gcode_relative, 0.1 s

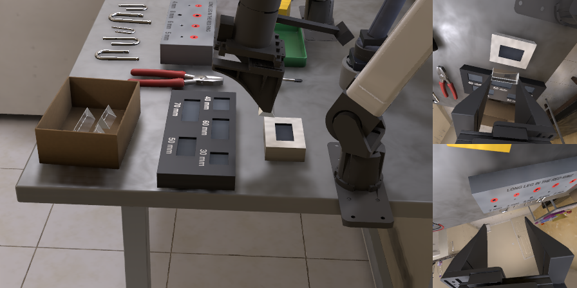R 299 -319 112, 68 26 -69, -20 97 16, 75. L 194 213 85, 15 -7 -99, 0 100 -7, 49. Camera 259 1107 564, 1 -84 -54, -100 -3 3

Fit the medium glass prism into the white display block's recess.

T2 G91 G1 X-1.7 Y-0.2 Z-0.4 A-0.1 B-0.1 C-0.2 S46.2
